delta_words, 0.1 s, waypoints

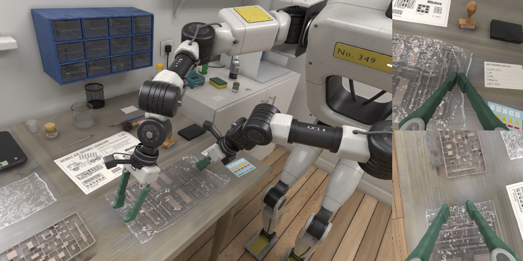R -128 591 464, -28 93 -26, -70 -1 71, 42. L 93 601 690, -38 85 37, 69 0 73, 1. Camera 630, 7 55 83, 99 -12 0

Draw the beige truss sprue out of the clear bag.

R right 0 tipaway 0 close 1 L left 1 down 3 tipnear 1 cw 1 close 1
